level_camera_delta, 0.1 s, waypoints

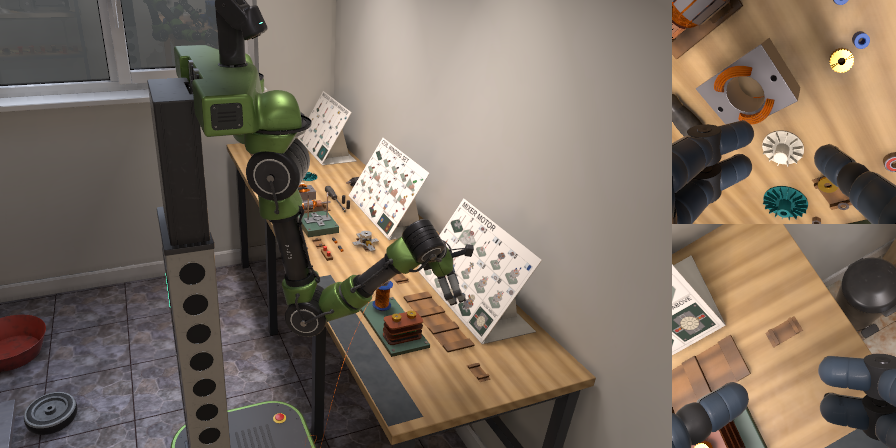R 328 801 1165, 50 87 2, -8 7 -99, 38, tips 0 -28 129, 12 27 131, -12 27 131. L -180 909 2258, 19 97 16, -94 13 30, 37, tips 0 28 146, 12 -27 147, -12 -27 147. Base. Camera 1074, 1 47 88, 100 -3 0

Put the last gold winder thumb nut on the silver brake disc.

R500501500500499500501t500500500i500500500m500500500 L465500495490515515499t500500500i500500500m500500500 B500500500
